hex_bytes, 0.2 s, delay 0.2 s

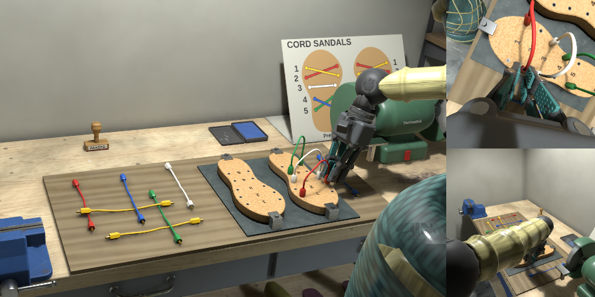R 331 737 1347, -28 94 -19, -55 0 84, 12. Camera 1652, 4 46 89, 100 -8 0

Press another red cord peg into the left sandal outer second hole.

7F1801826800800800FFB
